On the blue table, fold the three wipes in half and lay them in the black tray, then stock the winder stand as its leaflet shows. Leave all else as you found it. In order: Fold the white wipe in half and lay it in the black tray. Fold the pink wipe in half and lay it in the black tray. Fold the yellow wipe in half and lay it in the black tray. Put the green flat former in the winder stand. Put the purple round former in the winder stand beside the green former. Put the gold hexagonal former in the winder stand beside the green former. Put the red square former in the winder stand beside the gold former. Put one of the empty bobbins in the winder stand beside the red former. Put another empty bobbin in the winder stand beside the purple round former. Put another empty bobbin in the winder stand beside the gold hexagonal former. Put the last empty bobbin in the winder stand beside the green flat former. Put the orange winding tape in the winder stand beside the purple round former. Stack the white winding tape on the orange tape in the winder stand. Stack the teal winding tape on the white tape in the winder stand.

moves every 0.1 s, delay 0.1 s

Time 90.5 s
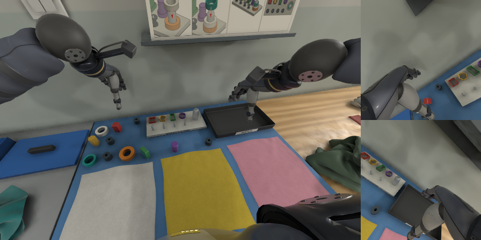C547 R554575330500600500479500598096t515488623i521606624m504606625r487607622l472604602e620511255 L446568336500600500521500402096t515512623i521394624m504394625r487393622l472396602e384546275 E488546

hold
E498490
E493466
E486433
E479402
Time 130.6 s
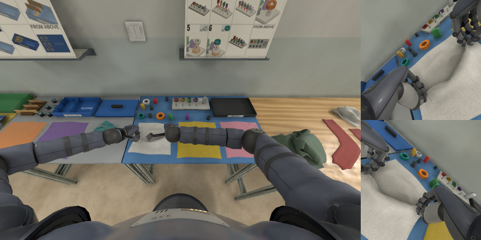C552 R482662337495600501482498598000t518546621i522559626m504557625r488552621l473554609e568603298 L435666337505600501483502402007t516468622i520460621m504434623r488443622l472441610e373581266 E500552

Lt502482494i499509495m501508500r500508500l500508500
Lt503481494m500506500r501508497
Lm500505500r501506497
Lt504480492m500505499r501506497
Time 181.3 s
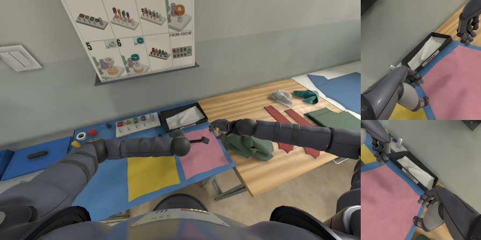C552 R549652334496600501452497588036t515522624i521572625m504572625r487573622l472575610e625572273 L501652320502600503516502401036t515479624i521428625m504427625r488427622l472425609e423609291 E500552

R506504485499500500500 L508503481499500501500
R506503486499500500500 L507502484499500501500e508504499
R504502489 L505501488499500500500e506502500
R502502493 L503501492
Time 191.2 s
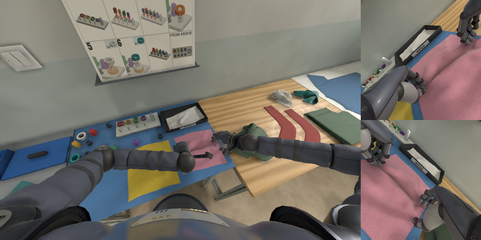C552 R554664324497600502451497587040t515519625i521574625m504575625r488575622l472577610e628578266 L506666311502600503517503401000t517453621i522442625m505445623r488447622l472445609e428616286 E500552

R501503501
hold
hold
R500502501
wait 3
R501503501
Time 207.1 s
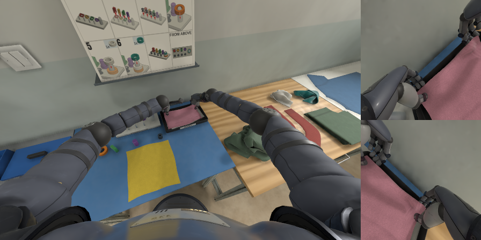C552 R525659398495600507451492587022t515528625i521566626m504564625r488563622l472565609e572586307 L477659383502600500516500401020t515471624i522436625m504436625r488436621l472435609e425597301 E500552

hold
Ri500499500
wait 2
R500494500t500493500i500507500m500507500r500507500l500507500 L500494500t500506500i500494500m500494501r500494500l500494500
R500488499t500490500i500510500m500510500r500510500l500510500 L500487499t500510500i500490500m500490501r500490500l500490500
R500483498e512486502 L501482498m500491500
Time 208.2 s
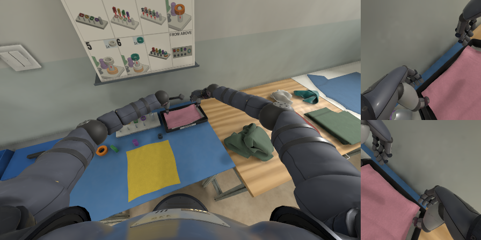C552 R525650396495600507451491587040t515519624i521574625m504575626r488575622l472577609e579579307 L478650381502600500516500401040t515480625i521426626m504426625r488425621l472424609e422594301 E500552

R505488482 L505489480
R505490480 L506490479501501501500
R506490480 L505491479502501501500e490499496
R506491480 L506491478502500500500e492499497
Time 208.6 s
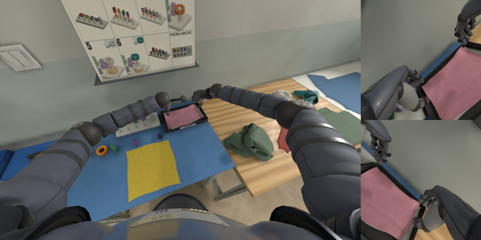C552 R528645388495600507451491587040t515519624i521574625m504575626r488575622l472577609e589574304 L480644373501600503516503401040t515480625i521426626m504426625r488425621l472424609e417595299 E500552

R506491479 L506491477502500500500e493500497
R506491479 L506492477501500501500
R506491480 L506491478501500501500
R505491482 L505492480501500501500
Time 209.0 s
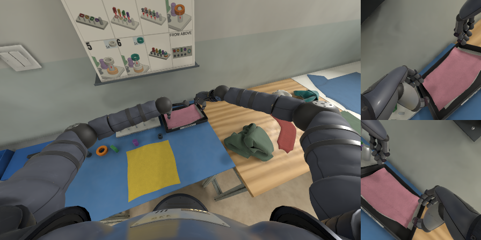C552 R530641379495600507451491587040t515519624i521574625m504575626r488575622l472577609e599572300 L483641363500600506516506401040t515480625i521426626m504426625r488425621l472424609e414595298 E500552

R505492484 L505493482501500501500
R503495488 L504495487
R502497492 L502497491
R501498496 L501498496500501500500
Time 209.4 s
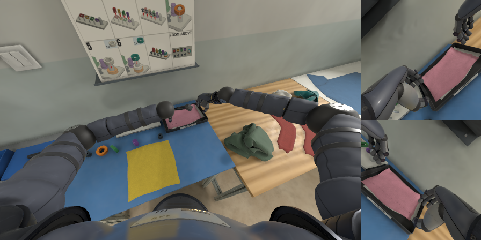C552 R532638372495600507451491587040t515519624i521574625m504575626r488575622l472577609e605570296 L485638356499600508516508402040t515480625i521426626m504426625r488425621l472424609e413596297 E500552

hold
R500500500
Re500496501
hold
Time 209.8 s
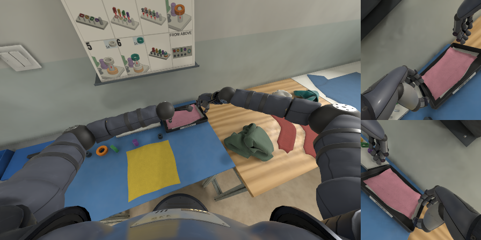C552 R533637371495600507451492587040t515519624i521574625m504575626r488575622l472577609e606570296 L485637355499600508515508402040t515480625i521426626m504426625r488425621l472424609e413596297 E500552

hold
B499500501
L500500499 B493500510
B482500525
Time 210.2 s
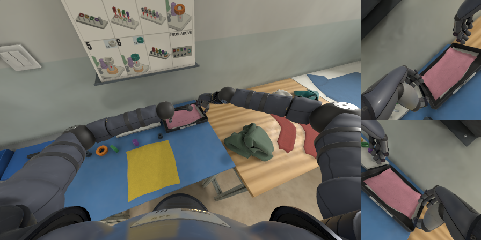C553 R533637371495600507451492587040t515519624i521574625m504575626r488575622l472577609e605569296 L485637355499600508515508402040t515480625i521426626m504426625r488425621l472424609e413596297 E500552

R498498498 L498499497 B470499542
L497497496501499500500 B461498555
R496496496 L497497496 B456497562
L499499498 B455497562
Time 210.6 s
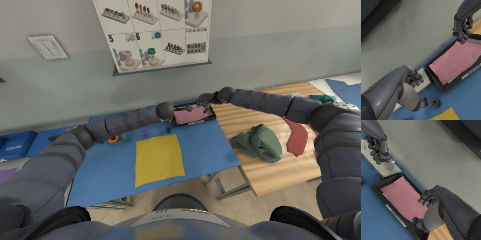C553 R532637371495600507451492587040t515519624i521574625m504575626r488575622l472577609e605569296 L484637354499600508516508402040t515480625i521426626m504426625r488425621l472424609e413596296 E500552

B459498556
B466498545
B476499532
R502502502 L502501502 B489500514
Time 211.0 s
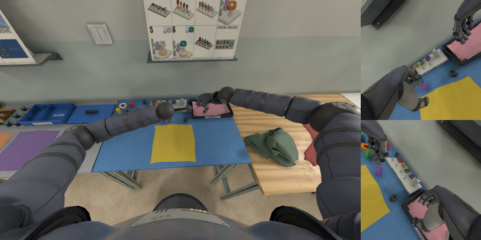C552 R532637372495600507451491587040t515519624i521574625m504575626r488575622l472577609e605569297 L484637355499600509516509402040t515480625i521426626m504426625r488425621l472424609e413596297 E500552

R503502502
hold
hold
hold
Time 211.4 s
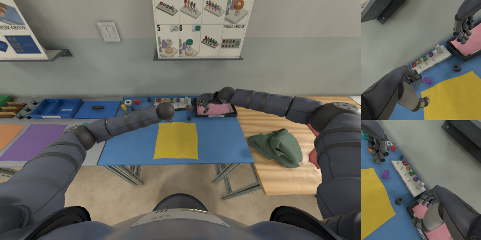C553 R533637371495600507451492587040t515519624i521574625m504575626r488575622l472577609e605569296 L485637354499600509516509402040t515480625i521426626m504426625r488425621l472424609e413596296 E500552

hold
hold
hold
hold
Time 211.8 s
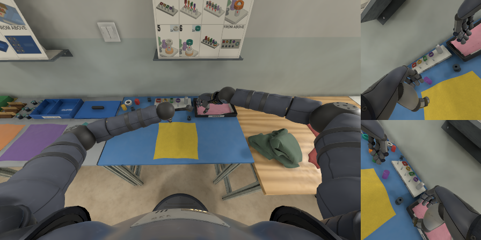C552 R533637371495600507451492587040t515519624i521574625m504575626r488575622l472577609e606569296 L485637355499600509516509402040t515480625i521426626m504426625r488425621l472424609e413596297 E500552

hold
R498501494500501500500t500502500i500499500m500498500r500499500l500498500 L498501496500501500500t500499500i500502500m500501500r500501500l500501500
R496504489499503500500t500505500i500497500 L496504494500503500500
R495507484499504500500t500501500i500499500m500499500 L494507492499504500500
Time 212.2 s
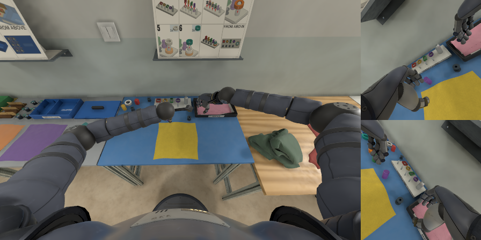C552 R532637370495600507452492587040t515519624i521574625m504574626r488575622l472577609e606569296 L484637354499600509515509402040t515480625i521426626m504426625r488425621l472424609e413596296 E500552

R494509480499505500500 L492509490498505500500
R493509478499505499500 L492510488499505499500
R492508479499505499500 L492509488499505499500
R492508479499505500500 L492509488499506500500
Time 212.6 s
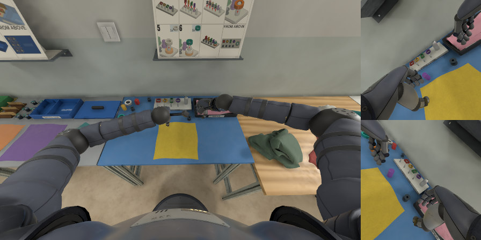C552 R530641362496600506458493591037t515521624i521573625m504573626r488574622l472575609e607573294 L481641350500600507509507401038t515480625i521428626m504427625r488426621l472425609e407597293 E500552

R493510479499505500500 L491509489499506500500
R494510479499506500500 L492509489499505500500
R493509479499506500500e498507499 L492509489498505500500
R493509479499505500500 L492509489498505499500
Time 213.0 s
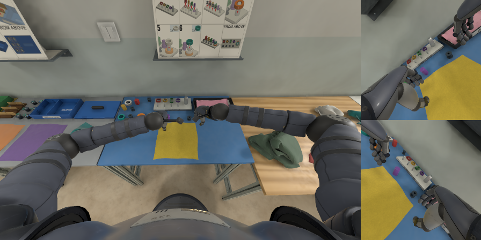C552 R527645353497600505466495594038t515521624i521573625m504573626r488574622l472575609e607578292 L478645345501600506500506400037t515480625i521428626m504427625r488426621l472425609e401598288 E500552

R492509479499505500500 L492509489499505499500
R492509478498505499500 L492509489499506500500
R493509479498505499500 L492509489499506500500
R494509481499505500500 L492508490499505500500
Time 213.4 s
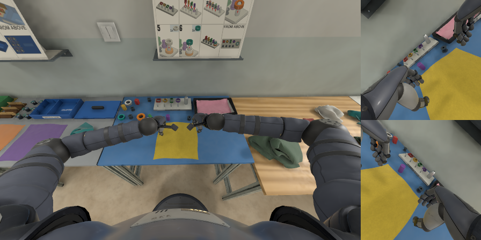C552 R523649343497600503474496597038t515521624i521573625m504573626r488574622l472575609e606582292 L474649340502600503491504400037t515480625i521428626m504427625r488426621l472425609e395597284 E500552

R495507483499504500500 L494507491499504499500
R496505487499503500500 L495505493499503499500
R497504491 L497504495499502500500
hold
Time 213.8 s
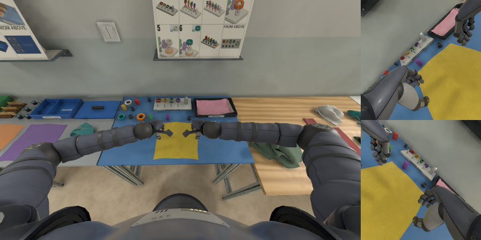C552 R521652336497600502480498598038t515521624i521573625m504573626r488574622l472575609e604587291 L471652336503600502485502401037t515480625i521428626m504427625r488426621l472425609e391597280 E500552

hold
R500500500500501500500
hold
hold
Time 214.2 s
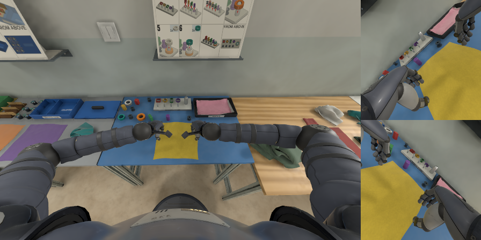C552 R521653335497600502481498598038t515521624i521573625m504573626r488574622l472575609e604587290 L471653335502600501484502401037t515480625i521428626m504427625r488426621l472425609e391597280 E500552

R500503500 L499503500
R501507500 L499507500e500499501
R501511500e498501501 L500511501
R500514501e497503501 L500513502
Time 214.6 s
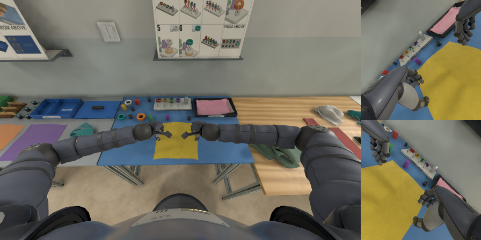C552 R521654335498600502482498598038t515521624i521573625m504573626r488574622l472575609e604588290 L471654335502600501484502401037t515480625i521428626m504427625r488426621l472425609e391597280 E500552

R500515501 L500515500
R500514500 L499514501501500500500
R500513500500499499500 L499512501
R500512500 L500511500
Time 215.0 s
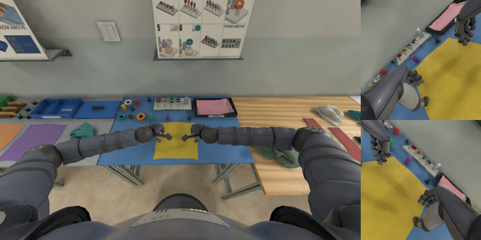C552 R521660335497600501481498598038t515521624i521573625m504573626r488574622l472575609e603590290 L471660336502600502484502401037t515480625i521428626m504427625r488426621l472425609e392599279 E500552

R500509500500500500500 L500509500
R501505501 L500506501
R500502500
R500501500
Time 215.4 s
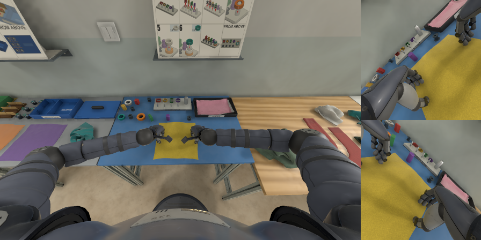C552 R521664335498600501481498598038t515521624i521573625m504573626r488574622l472575609e602592290 L471664336502600502484502401037t515480625i521428626m504427625r488426621l472425609e393600278 E500552

L500500499
hold
hold
L500501500
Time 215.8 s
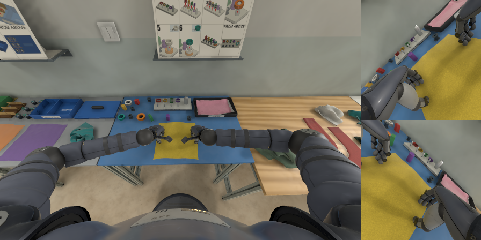C552 R521664335498600501481498598038t515521624i521573625m504573626r488574622l472575609e602592290 L471664336502600502484502401037t515480625i521428626m504427625r488426621l472425609e393600278 E500552

R500501500 L500502500500501500500
R500502500 L500503500
L500504500
R500501500
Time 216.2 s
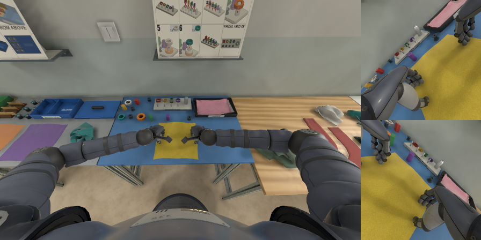C552 R521665335498600502481498598038t515521624i521573625m504573626r488574622l472575609e601592290 L471665336502600502483502401038t515480625i521428626m504427625r488426621l472425609e393601279 E500552

R500502500
hold
R500503500 Lt501499500
L499503500
Rt501502501i500497500m500497500r500497500l500498500 Lt501497500i500502500m500503500r500503500l500503500
Rt501506499i500496499m500498499r500494500l500494500 Lt501495499i500504499m500501500r500507500l500506500
R500502500t502514497i500492498m500495498r500494500 Lt500497500i500502500m500502500r500502500l500502500
Rt502519496i500491498m500494499r500495500l500495500 Lt501495499i500503499r500505500l500505500
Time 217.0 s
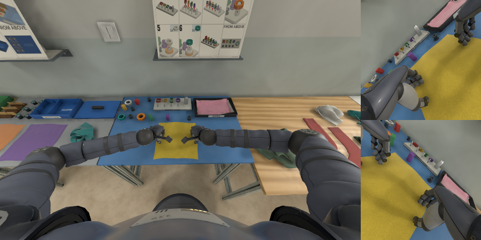C552 R521665335498600501481498598035t514522624i521571625m504572625r488571622l472573609e601593290 L471665336502600502483502401035t515479624i521429625m504429625r488429621l472427609e393601279 E500552

R500502501501501501500t501513497i500494499m500496499r500497500 Lt500498500i500499500r500498500l500498500
R500501501t500504499m500498500r500497500l500497500 Lt501495500i500502500r500504500l501504500
R500501500500500500500t499488503i500505502m500501501r500502500l500502500 Lt501490499i500503500m500502500
R500502500r500503500 Lt502483496i500508498m500504499
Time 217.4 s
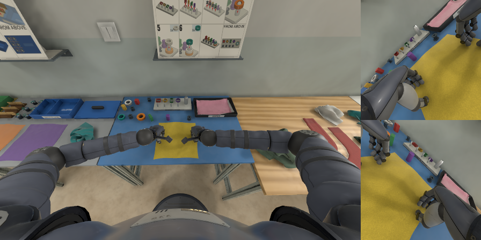C552 R521665335497600502482497598013t516537621i521563623m504567624r488566622l472568609e601593289 L471665336502600502483502401034t515479624i521431625m504429625r488431621l472429610e393600279 E500552

R500500501m500501502 L500500501500500500500t502479495i500510498m500506499r500503500l500503500
Rt499492502 Lt502483495m500505499r500503500l500503500
Rt499492502i500502500m500502501 Li500505499m500504499r500503500l500503500
Rt499493502 Lt500495499i500504499m500504499r500504500l500504500
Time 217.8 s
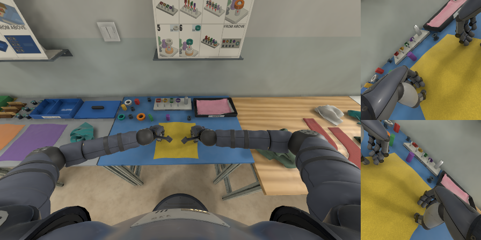C552 R521665335498600502481497598023t515529623i521568625m504566625r488569622l472570609e602593289 L471665336502600501483502401007t517460620i521441623m504435624r488436621l473434610e393600278 E500552

Rt499493502m500503501
Rt500488501i500504500m500507501r500505500l500505500 Lt498521506i500486503m500492502r500491500l500492500
Rt500482500i500509500m500510500r500509500l500510500 Lt498528505i500480503m500485502r500483500l499485500
R501501499t500480500i500508500m500509499 L500499500i500481502
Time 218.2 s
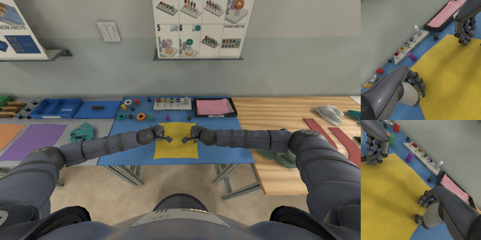C552 R521665336498600502481497598028t515527624i521569625m504570626r488570622l472571609e602593289 L471665336502600502483502401005t516459621i521441623m504437624r488438621l473436610e393601278 E500552

R501500498t500482499m500507499 L500498500l500490499
R501499499t499487499m500502499 L500497500
R500498500t499494499m500499500
Rt500505500 L500498500500499500500
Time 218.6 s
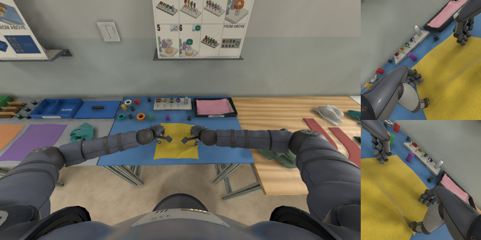C552 R521665335498600502481498598056t515507624i521577625m504579625r488578622l472580609e602593289 L471664336502600502483502401046t515483624i521423625m504423625r488422621l472421609e393600278 E500552

R500498500t500510501
R500498500
Rt500506500
R500500500499500500500t500503500
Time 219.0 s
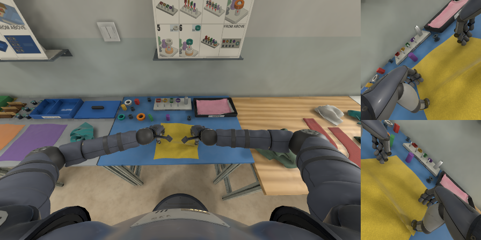C552 R521664335498600502481498598049t515514624i521577625m504578625r488578622l472580609e602592289 L471663336502600502484502401046t515484624i521423625m504423625r488422621l472420609e393600279 E500552

hold
hold
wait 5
R500501500
R500504500501500500500 L500505500
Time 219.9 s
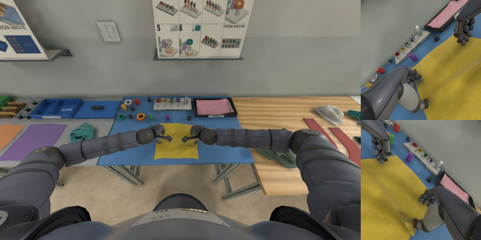C552 R521664335498600501481499598046t515516624i521577625m504578625r488578622l472580609e602592289 L471664336502600502484502401046t515484624i521423625m504423625r488422621l472420609e393600278 E500552

R500506500 L500509500
L500508500
L500508499t501499500
Lm500499500
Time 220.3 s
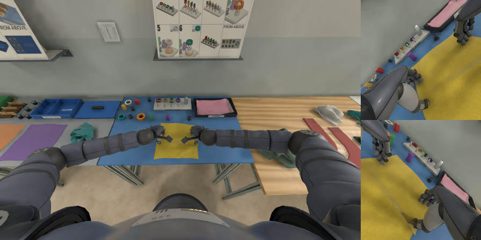C552 R521665336498600502481498598046t515517624i521577625m504578625r488578622l472580609e601593290 L471665337503600502484502401047t514484624i521423625m504423625r488422621l472420609e393601279 E500552

R500504501 L499506500
Rt500499500 Lt503499501
hold
Rt501499500 L499505500
hold
R501504500t501499501 Lt504499500
Rr500497500l501496500 Lt502499500r500503500l500504500
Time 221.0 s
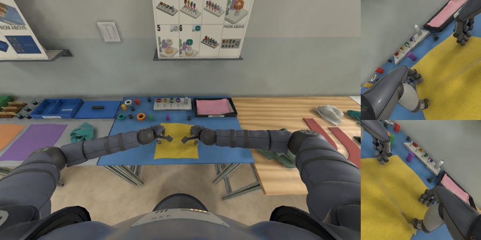C552 R521665336498600502481498598046t514516624i521577625m504578625r488578622l472580609e601593290 L471665337502600501484502401047t514484625i521423625m504423625r488422621l472420609e393601279 E500552

Rt501507500i500496500m500498500r500495500l501494500 Lt502492499i500504500m500501500r500506500l500506500
Rt502515498i500492499m500496499r500495500 Lt502485498i500507499m500503499
Rt502519496i500490499m500494499r500496500l500497500 L499505500t502480496i500510498m500505499
Rt501503500i500499500m500499500r500497500l500497500 Lt503476495i499510498m500507499r500502500l500502500
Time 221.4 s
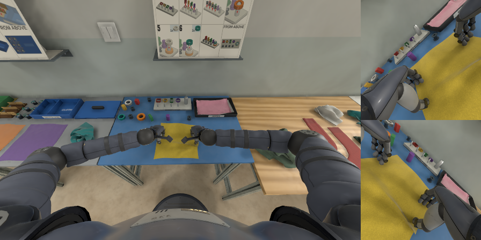C552 R521665336498600501481498598039t514520624i521572625m504575625r488573622l473575609e601593290 L471665337502600501484501401041t513482624i521428625m504424625r488428621l472425609e393601279 E500552

Rt501507499i500498500m500498500r500496500l500496500 Lt503476494i499509498m500507499r500503500l500503500
Rt500495501i500502501m500501501 L499505502t502485496i500508499m500507499r500504500l500505500
R501504501t500505500i500497500m500499500r500497500l500497500 Lt501494499m500506500r500505500l500505500
Rt501512498i500494499m500497500 L499505498t500502502i500501501m500504501r500505500l500505500
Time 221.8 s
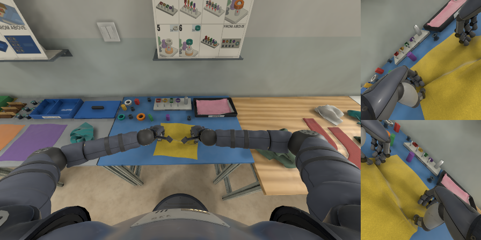C552 R521665335498600502481498598032t515525623i521570625m504573625r488569622l473571609e601593289 L471666337503600502484503401007t517457618i521439623m504431623r488431621l472429609e393601278 E500552

Rt501517496i500491498m500495499 Lt499506503m500504501r500505500l500505500
Rt501515496r500498500l500498500 L499507498t499508504i500497502r500504500
Rt501509498i500497500r500497500l500497500 Lt499508503r500503500l501503500
Rt500497502i500501501m500499501r500496500l500496500 Lt499506502m500503501r500502500l501502500
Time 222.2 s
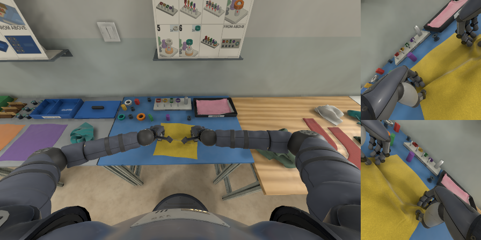C552 R521666336498600502481498598011t516539620i521561623m504568624r488567622l473569609e601593289 L471665337503600503484504401011t516462622i521440624m504432624r488437621l472435609e393602278 E500552

R500504500t499494502 L498507497t499507502i500496501m500503501r500502500l500502500
Rt499494502i500503501r500497500l500498500
Rt499494502m500500501l500498500 L498507498t499506502
R501505499t499494502 Lt500506502
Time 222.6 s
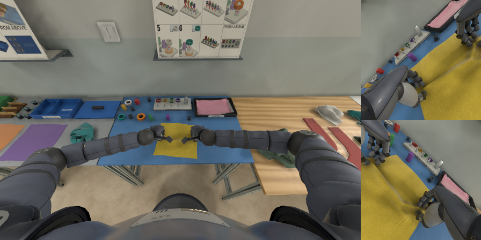C552 R521666336498600503481497598012t516537622i521561624m504567624r488563622l473565609e601594290 L471665337503600503484504401015t516464622i521437625m504432625r488439621l472437609e393602279 E500552

R501506499t499493502i500504501r500501500l500501500 Lt499507502i500498501m500502501r500498500l500499500
Rt499491502i500505501r500504500l500504500 Lt499508502i500497501m500501501r500495500l500495500
Rt499490502r500506500l500506500 Lt499509502i500497501m500500501r500493500l500493500
R501505499t499489502i500505501m500501501 Lt499510501i500497500
Rt499487503i500505502m500501502 Lt499511501i501496500
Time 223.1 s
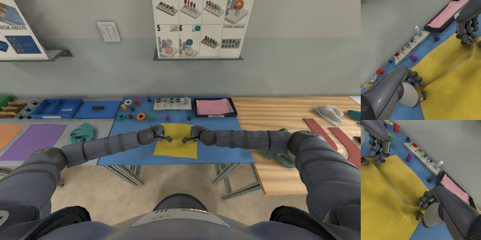C552 R521666336497600503481497598014t516536622i521563624m504567624r488565622l472568609e601594290 L471665338503600503484504401016t516465623i521436625m504432625r488435621l472433609e393601279 E500552

Rt499486504i501506502 Lt499512502
Rt499485503 Lt499512502i501497500
Rt498485503i501506501m500502501 Lt500512502i500499500
Rt498484502 Lt500513502i500501500
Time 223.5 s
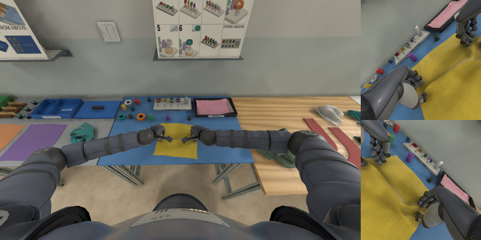C552 R521665336497600503481497598019t516533623i521567626m504566625r488568622l472570609e601593290 L471665337503600503484504401022t515469623i521432625m504432625r488432621l472430609e393601279 E500552

R501506497t498483502i500504500m500503501 Lt500510502i499499500r500502500l501502500
R501504497t498482502 Lt500501501i499501500m500501500r500505500l501505500
R501502497t498476502i500507500m500509501r500505500l500505500 Lt500497500i500502500
R501499498t499477501i500504499m500510500
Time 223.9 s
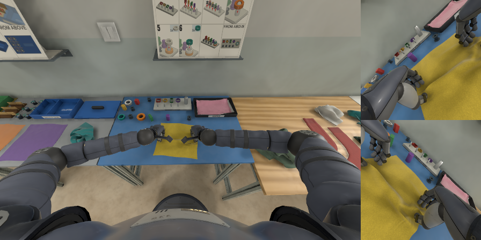C552 R521665336497600503482497598025t515528624i521570626m504567625r488568622l472570609e601593289 L471665337503600503484503401022t515470623i521432625m504433625r488434621l473432609e393601279 E500552

R501497498t499481500i500501499m500506499 Lm500502500
R500496498499499500500t500490499m500500499l500502500 Lt500499500r500501500
R499496498t501508500 Lt500501501l500501500
R499498496t501514500m500498500 Lt500502501
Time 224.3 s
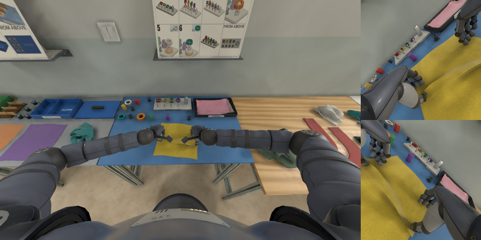C552 R521664335498600501481498598054t514506625i521573625m504575625r488573622l472575609e602593289 L471665337503600503484503401021t515468623i521433625m504432625r488437621l473435609e393601279 E500552

R500500494t501514500
R500503495 Lt500503501r500501500
R500505497 Li500499500
R499505499
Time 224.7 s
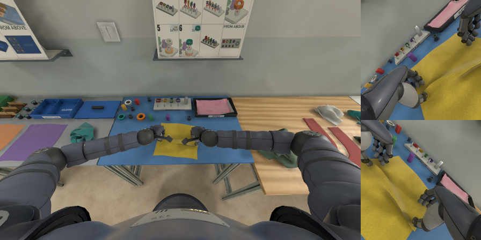C552 R521664333498600501481498598039t515520625i521573625m504573625r488573622l472575609e603593289 L471665337503600503484503401020t515468623i521434625m504432625r488438621l473436609e393601279 E500552

R499505500 Lt500504501
R499505501
R500504501
hold
